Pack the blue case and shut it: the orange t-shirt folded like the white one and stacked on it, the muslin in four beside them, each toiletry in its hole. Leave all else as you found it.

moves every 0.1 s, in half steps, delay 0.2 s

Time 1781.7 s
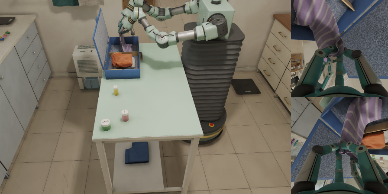C542 R445706694447577465548493412003t500491645i510506645m493501643e531698737 L447705670439573532459505409000t500505648i509493649m494497648e528687603

R487510499 L489510495
R488512497502500504500 L489510495499500502500
R488514497 L488510497500500504500
R488514497502500504500 L488512497
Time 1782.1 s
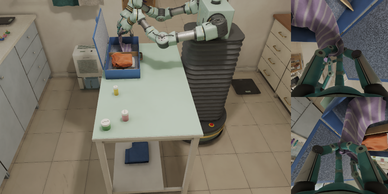C542 R442708694447577466548495412003t500491645i510506645m493501643e530698736 L445707670438572532459504409000t500505648i509493649m494497648e528688604

R486514496502502504500 L488512497500500504500
R486514496502502504500 L489514495
R485516498 L488514497
R485516498505500503500 L488514497500500504500
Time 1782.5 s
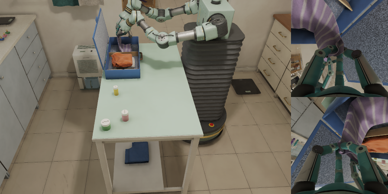C542 R440711694445577467548496412003t500491645i510506645m493501643e530699734 L442710670436571531458503409000t500505648i509493649m494497648e528688605

R485518498 L486514496
R483518497507498504500 L486514496
R482520496 L484516495499500502500
R482520496505498503500 L483516497498500503500
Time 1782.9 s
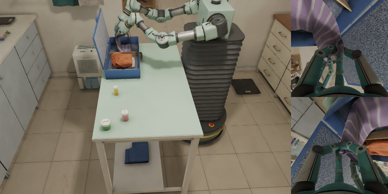C542 R436714694444577468548499412003t500491645i510506645m493501643e530699732 L439712670435570531458502409000t500505648i509493649m494497648e529689606

R482520498505498503500 L482516496
R485520498507498504500 L483516497
R487520499 L486518496499500502500
R492520497505498503500 L486518496498500503500
